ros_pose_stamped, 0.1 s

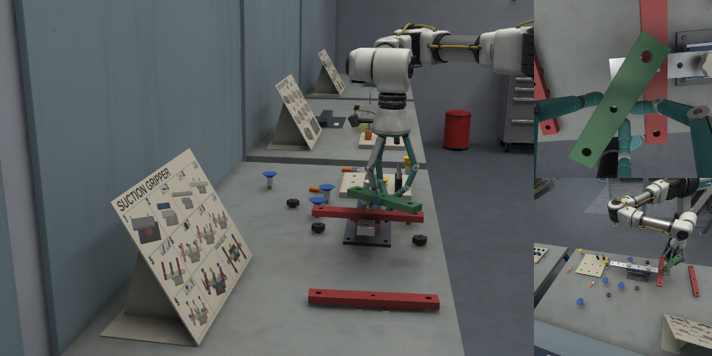R 360 -268 171, 1 1 -100, -87 -49 -1, 29, tips 0 -33 199, 10 10 196, -12 9 196. Base. Camera 969 981 603, -25 -93 -27, -97 26 0
pose: {position: {x: 0.3596, y: -0.2685, z: 0.1712}, orientation: {x: -0.864, y: 0.504, z: -0.004, w: 0.006}}
gripper: {position: 0.0288}
thumb: {thumb_x: 0.0000, thumb_y: -0.0333, thumb_z: 0.1990}
index: {index_x: 0.0102, index_y: 0.0095, index_z: 0.1963}
middle: {middle_x: -0.0120, middle_y: 0.0092, middle_z: 0.1964}
base: {forward: 0.0000, left: 0.0000, turn_left: 0.000}

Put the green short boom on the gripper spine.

pose: {position: {x: 0.3341, y: -0.3371, z: 0.1769}, orientation: {x: -0.902, y: 0.431, z: -0.003, w: 0.007}}
gripper: {position: 0.0137}
thumb: {thumb_x: 0.0000, thumb_y: -0.0029, thumb_z: 0.1909}
index: {index_x: 0.0120, index_y: -0.0113, index_z: 0.1923}
middle: {middle_x: -0.0134, middle_y: -0.0101, middle_z: 0.1930}
base: {forward: 0.0000, left: 0.0001, turn_left: 0.000}
